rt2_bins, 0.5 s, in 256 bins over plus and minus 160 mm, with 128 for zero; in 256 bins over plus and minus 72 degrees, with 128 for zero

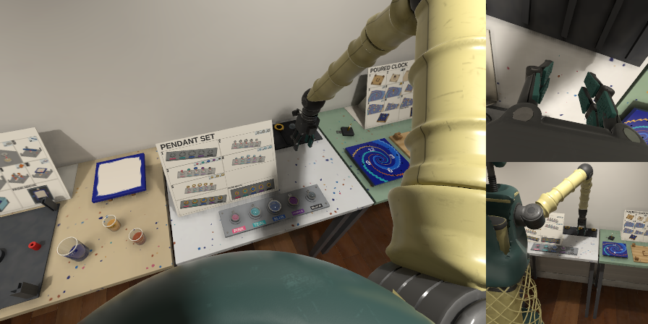R 730 -474 897, -2 0 -100, 2 -100 0, 58. Base. Head -16 51. Camera 124 -23 1640, 60 -17 -78, -28 -96 0

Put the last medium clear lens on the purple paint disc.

0 224 106 128 128 128 128 123 128 128 128 128 128
